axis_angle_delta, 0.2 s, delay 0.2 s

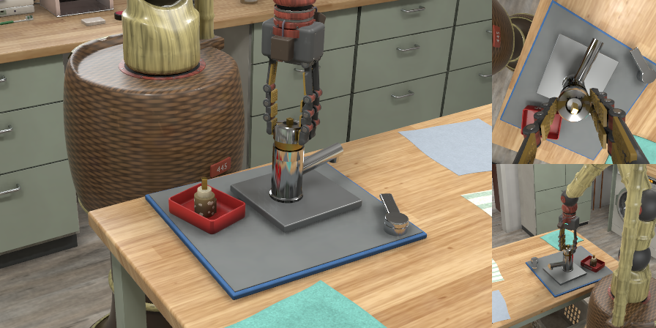R 442 -94 161, 2 -1 -100, 98 19 2, 53. Camera 1138 -1024 674, -58 68 -45, 76 65 2

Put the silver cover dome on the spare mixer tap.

position: -0.4 0.1 -2.4; rotation: 0.34 0.94 -0.03 0.9; gripper: 4.3
